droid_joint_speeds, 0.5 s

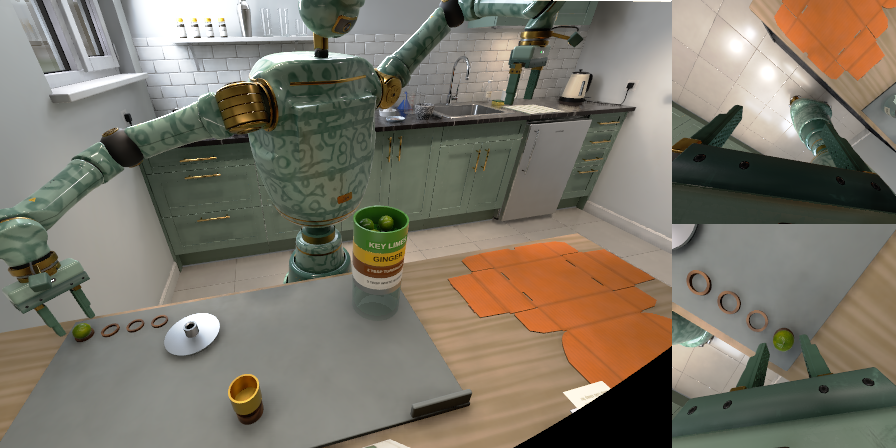R joints 117 133 -118 81 -118 86 -95, 84 -699 876, 17 5 -98, 35 -94 1, 44. L joints -9 135 18 96 164 -102 49, 424 392 1232, 0 0 -100, 0 -100 0, 110. Torso joints 358. Base. Camera 781 -557 1366, -66 55 -51, 64 77 -2

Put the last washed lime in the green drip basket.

[0.12, 0.01, -0.10, -0.06, -0.05, -0.05, -0.02, 0.69, 0.01, 0.00, 0.00, 0.00, 0.01, -0.01, 0.00, 0.00, -0.002, 0.000, 0.000, 0.000]
